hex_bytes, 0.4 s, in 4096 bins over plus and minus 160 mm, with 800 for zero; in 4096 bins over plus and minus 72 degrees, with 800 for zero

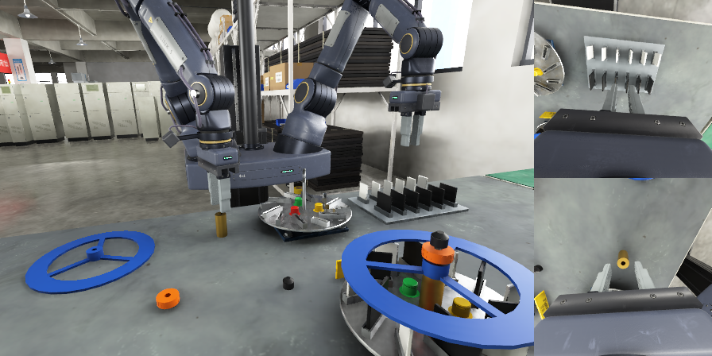R -107 219 581, 0 100 0, -52 0 85, 42. L 355 124 725, 0 100 0, 96 0 28, 19. Base. Camera 296, -1 28 96, 100 3 0

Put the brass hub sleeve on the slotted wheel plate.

7FE7FF95A8008008009E8800800800800800800D43800800800
